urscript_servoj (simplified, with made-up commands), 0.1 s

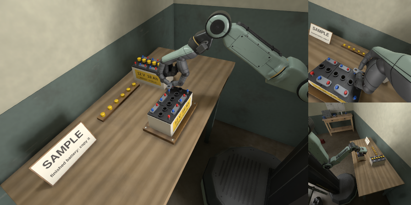R joints -5 -9 130 12 -82 11, 487 114 118, 0 30 -96, 100 3 1, 3, tips 22 39 129, 25 69 131, 8 54 76, -13 51 68. Torso joints 678. Base. Camera 239 571 539, 42 -58 -70, -85 -52 -9
servoj([-0.0828, -0.1572, 2.2772, 0.2061, -1.4327, 0.1990])
rq_move(248)
set_thumb([0.022, 0.039, 0.129])
set_index([0.025, 0.069, 0.131])
set_middle([0.008, 0.054, 0.076])
set_ring([-0.013, 0.051, 0.068])
set_torso([0.678])
set_base([0.000, 0.000, 0.0000])

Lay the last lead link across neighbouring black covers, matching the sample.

servoj([-0.0811, -0.1512, 2.2693, 0.2080, -1.4416, 0.1945])
rq_move(255)
set_thumb([0.023, 0.046, 0.127])
set_index([0.026, 0.063, 0.128])
